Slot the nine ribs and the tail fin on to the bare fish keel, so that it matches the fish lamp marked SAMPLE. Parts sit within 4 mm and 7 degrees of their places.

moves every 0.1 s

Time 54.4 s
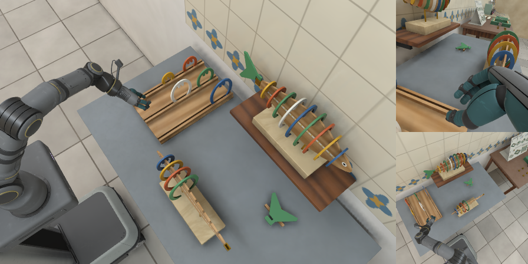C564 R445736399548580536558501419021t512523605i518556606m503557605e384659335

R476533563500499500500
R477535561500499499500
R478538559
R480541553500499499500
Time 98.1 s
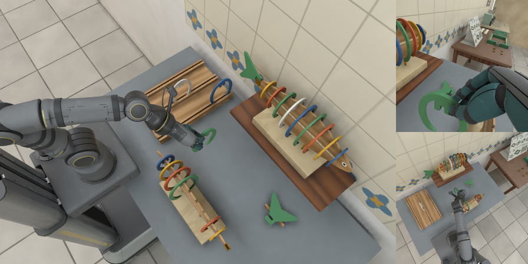C564 R498691334544584533560501420002t513531604i517546606m503546605e383647325

R499499427
R500501428
R500504428
R499508428
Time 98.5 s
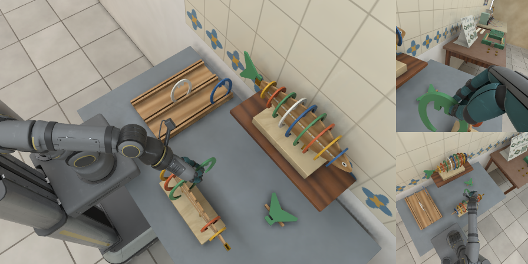C564 R497691310544584533560501420002t513531604i517546606m503546605e381649320

R499513431
R499519437
R500523450
R500524466
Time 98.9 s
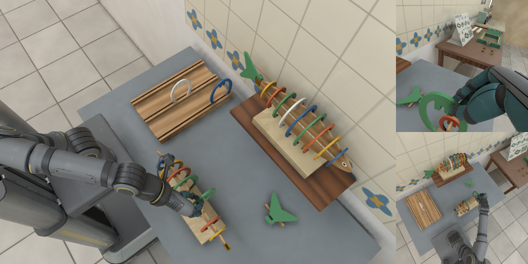C564 R497697290544584533560501420002t513531604i517546606m503546605e383651313

R500520482
R501513492
hold
hold
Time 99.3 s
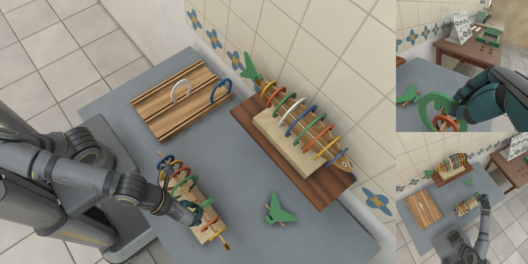C564 R497702287544584533560500420002t513531604i517546606m503546605e384651311

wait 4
R501500502
hold
hold
hold
R501505501499501497500
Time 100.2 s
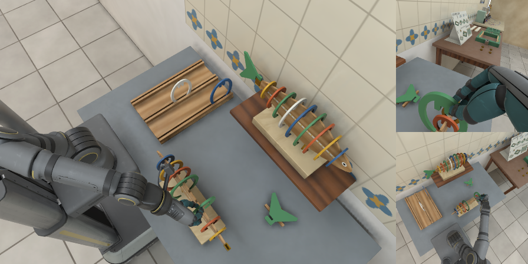C564 R497702287544584533560500420002t513531604i517546606m503546605e384651312

R501513501499501495500
R501528501499501495500
R501542501
R501551501
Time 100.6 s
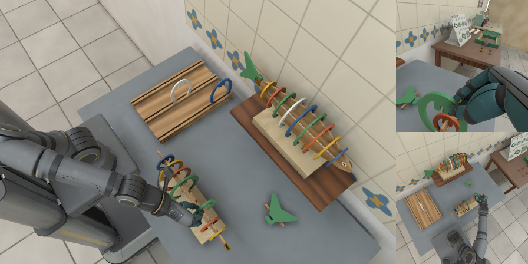C564 R497709287548582531559497419002t513531604i517546606m503546605e386649314

R501553501
R501545501
R500535501
R500526500
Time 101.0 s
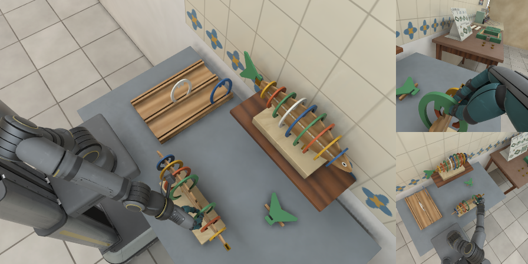C564 R497724288549582532559496419002t513531604i517546606m503546605e396646316

R500520500
R501513500
hold
hold
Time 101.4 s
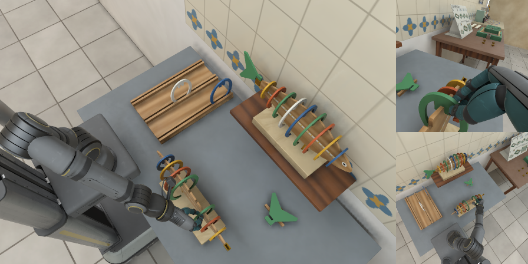C564 R497730288549582531559496419002t513531604i517546606m503546605e401645317

hold
hold
R500504500
R500508500501500499500
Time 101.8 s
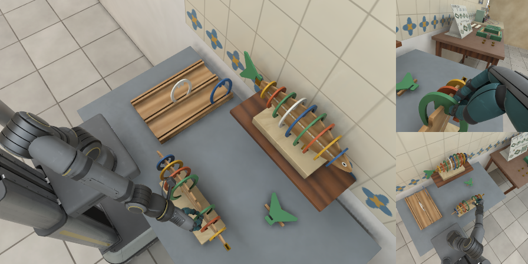C564 R497730287549582531558496419002t513531604i517546606m503546605e401645317

R500508500
Rt501505499i500496499m500499500
Rt500502500i500499500
Rt500499500i500501500m500501500
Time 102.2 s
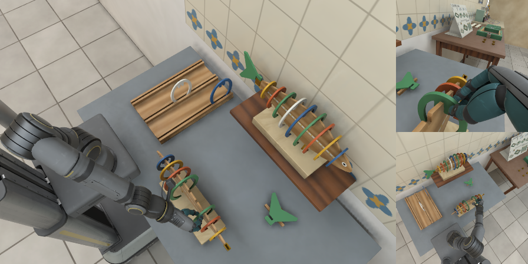C564 R497732287549581532558496419003t513531605i518546606m503546606e403645317

R501500501t500499500i500501500
Rt500498500i500502500m500502500
Rt500497500i500503500m500503500
Rt500496500i500504500m500504500
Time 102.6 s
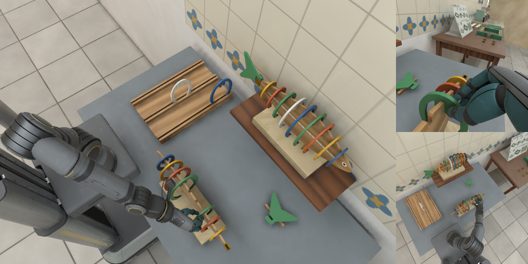C564 R497732287549581532558496419009t512528605i518549606m503549606e403645317

Rt500498500i500504500m500504500
hold
hold
hold
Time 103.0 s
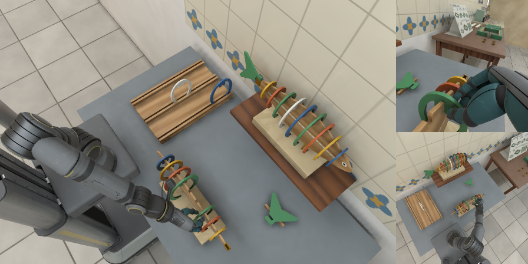C564 R497732287549581532558496419013t512526605i518552606m503552606e403645317

hold
hold
hold
hold
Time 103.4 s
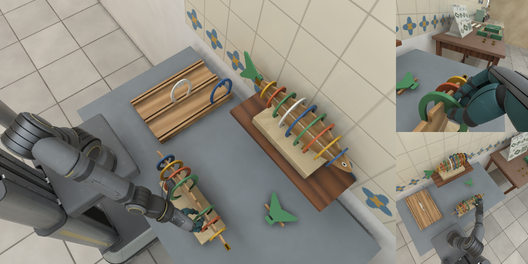C564 R497732287549581532558496419013t512526605i518552606m503552606e403645317

R500491500
R499481500t500499500i500501500m501501500
R498468501t500496500i500505500m501504500
R498459505
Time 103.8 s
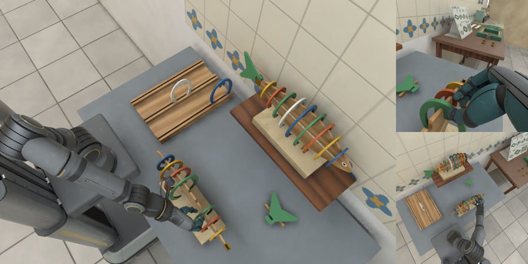C564 R496726288549581532558497419018t512524605i518555606m504554606e398646316

R501454519e464504507
R503454535
R506462552
R508472563
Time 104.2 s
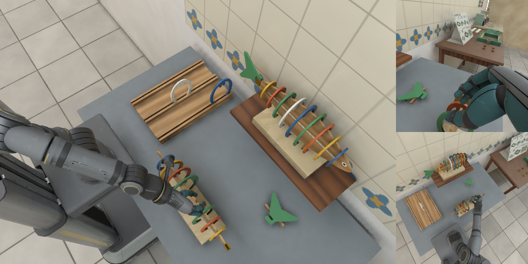C564 R497712299550581532558496419022t512522605i518557606m504556606e387647320

R510482570500499501500
R511490573
R511496574500499501500
R510500574500499501500
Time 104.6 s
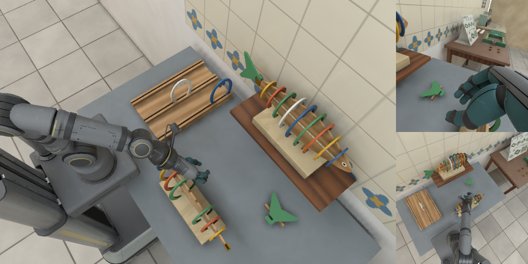C564 R500708322549581532558497419022t512522605i518557606m504556606e387645330

R510503573500499501500
R511505573
R511507573501499501500
R511509573
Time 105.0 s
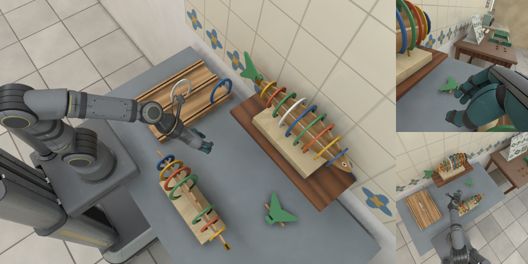C564 R504710345547582532559497419022t512522605i518557606m504556606e392643335

R510511572501500501500
R510512571500500501500
R510514571
R511516571500499501500
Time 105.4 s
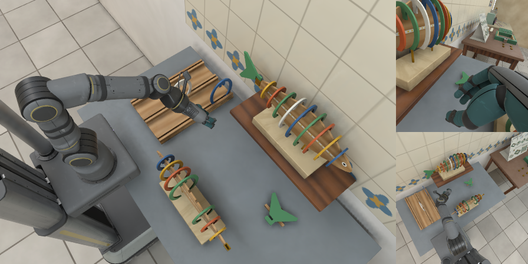C564 R507714369546583531558498419022t512522605i518557606m504556606e405642339

R511518570501499501500
R510520569501499501500
R510522568
R510524568
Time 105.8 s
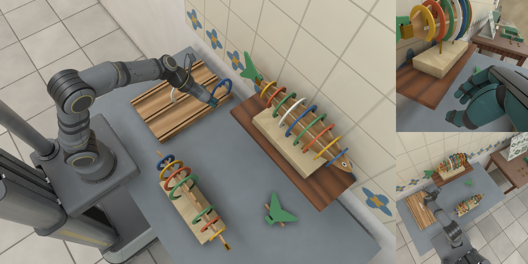C564 R510721391545583532559499419022t512522605i518557606m504556606e421645346

R510527566500500501500e549526532
R509531564e546531534
R508534557
R507536548501499500500
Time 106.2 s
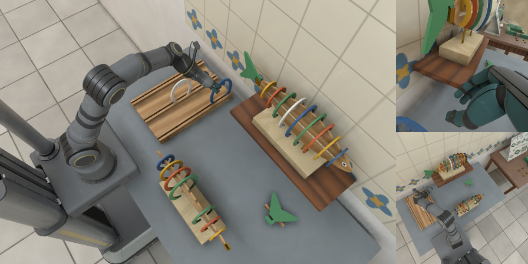C564 R513731412544584531559499419022t512522605i518557606m504556606e437655357

R505534534501499500500
R503528520
R502518510
R501509504
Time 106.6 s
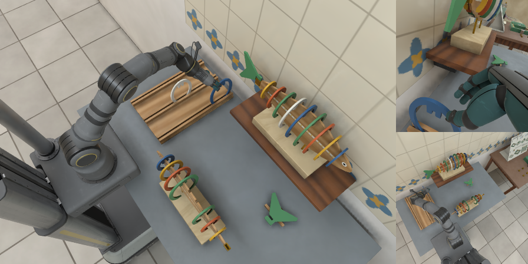C564 R514739419544584532559500420022t512522605i518557606m504556606e443662364

hold
hold
R500500499
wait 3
R500499498
hold
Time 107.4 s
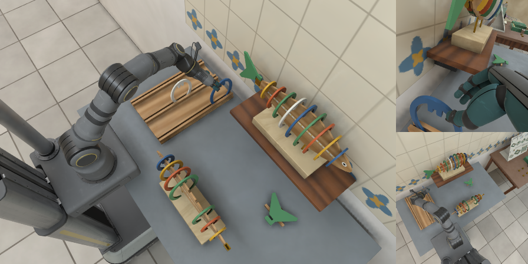C564 R514740419544584532560500420022t512522605i518557606m504556606e443663364

hold
hold
R503505501t500503500i500496500m500497500
R506511503500500501500t501507499i500495499m500498499
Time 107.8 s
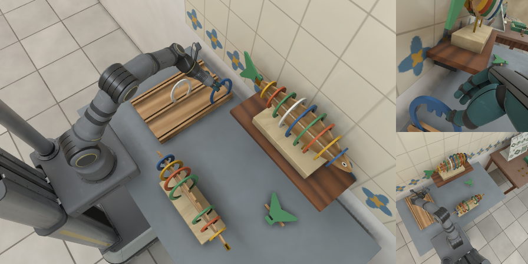C564 R514740419544584532560500420019t512524605i518555606m504555606e443663364

R507515505t500503500i500497500m500497500
R507515505i500499500
R506511504t500499500
R504507502
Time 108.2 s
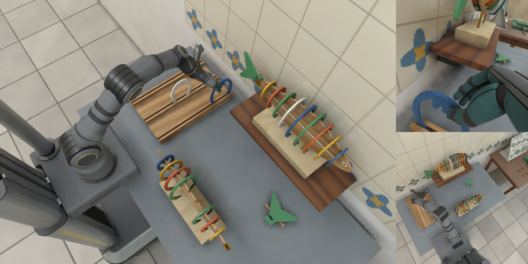C564 R516745421543584532559500420015t513526605i518553606m504553606e445667367

hold
R501501500
hold
Rt500503500i500496500m500496500
Rt500505500i500493500m500494500
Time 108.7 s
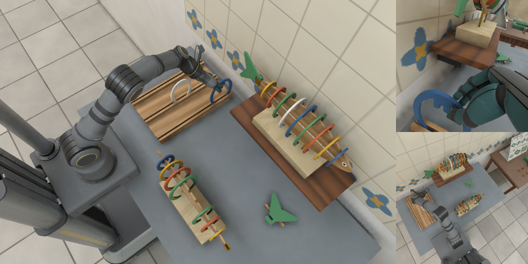C564 R517746421543584532560500420013t513526604i518552606m504552606e446667367

Rt500505500m500494500
Rt500505500i500493499m500494499
Rt500505500i500494499m500494499
Rt500503499i500497499m500499499
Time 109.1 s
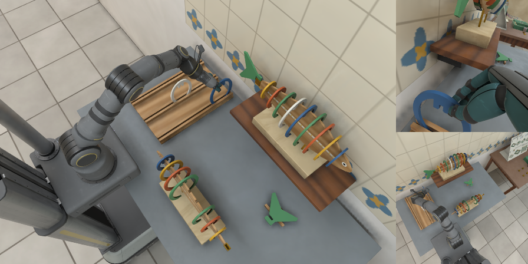C564 R517746421543584532560500420003t513530605i518546606m504546606e446667367

Rt501507497i500496498m500499499
hold
Rt501508498i499495499m500496499
Ri499494499
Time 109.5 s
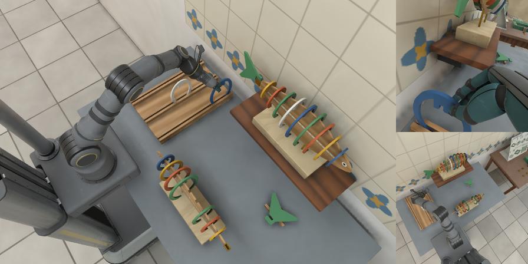C564 R517746421543584532560500420003t513531604i518546606m504546606e446667367

hold
hold
hold
R501492500
R501483500
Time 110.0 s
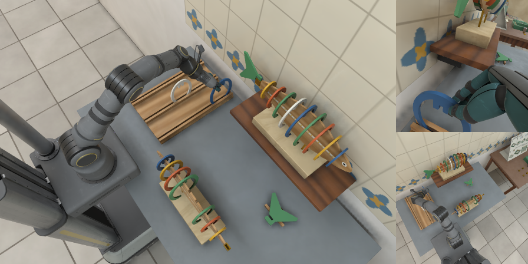C564 R517745421543584532560500420002t513530605i518545606m504545606e446667367

R501474500
R500470499
R500465499
R500462499
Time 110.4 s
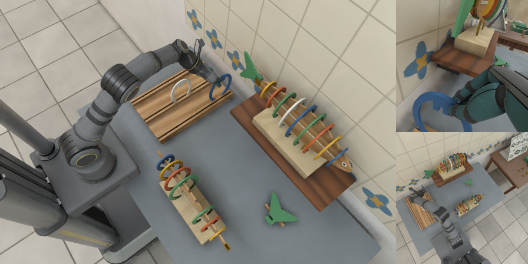C564 R517736421543584532560500420002t513530605i518545606m504545606e444664365

R501465500
R501472500
R501483500
R500491499
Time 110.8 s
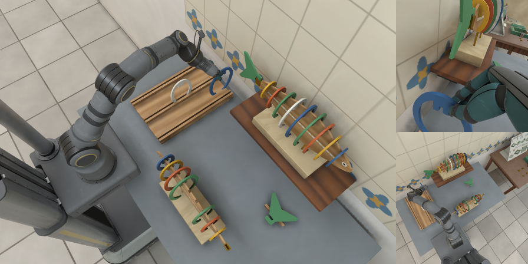C564 R517726421543584533560500420002t513530605i518545606m504545606e441661363

hold
hold
hold
B499500500
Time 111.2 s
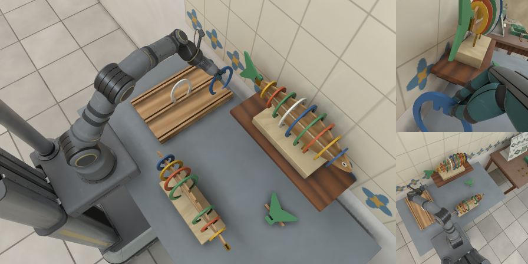C564 R517726421543584532560500420002t513530605i518545606m504545606e441660362

B492500500
B479500500
B464500500
B452500500
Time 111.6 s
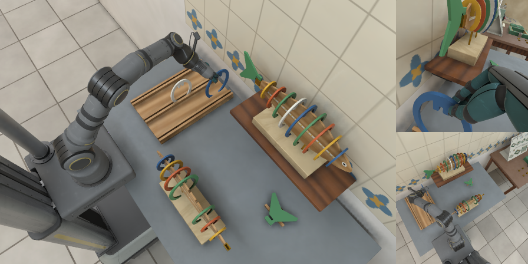C564 R510726416543584532560500420002t513530605i518545606m504545606e434660357

B444500501
R500499499 B442500501
B445500500
B452501500
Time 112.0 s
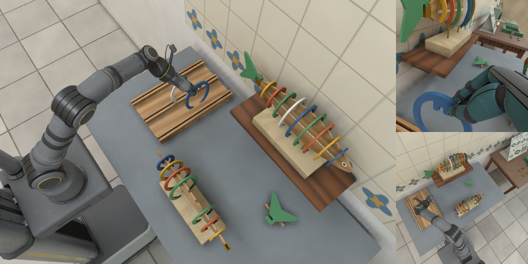C564 R490725401543584533560500420002t513530605i518545606m504545606e415660343

B462501500
B476500500
B490499500
hold
